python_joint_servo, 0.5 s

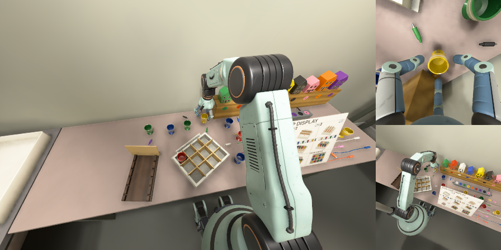R joints 1 38 83 0 50 -20, 557 -10 70, 0 -1 -100, 94 33 0, 66, tips 0 -40 146, 36 21 146, -36 21 146. Torso joints 246. Base. Camera 47 196 685, 59 -11 -80, -18 -98 0
arm.servo_j([0.013, 0.662, 1.448, -0.009, 0.870, -0.347])
arm.gripper.move(0.066)
arm.move_thumb(0.000, -0.040, 0.146)
arm.move_index(0.036, 0.021, 0.146)
arm.move_middle(-0.036, 0.021, 0.146)
torso.move(0.246)
base.move(0.000, 0.000, 0.000)

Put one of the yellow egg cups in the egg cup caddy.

arm.servo_j([0.013, 0.676, 1.450, -0.009, 0.853, -0.346])
arm.gripper.move(0.050)
arm.move_thumb(0.000, -0.032, 0.146)
arm.move_index(0.029, 0.017, 0.146)
arm.move_middle(-0.029, 0.017, 0.146)
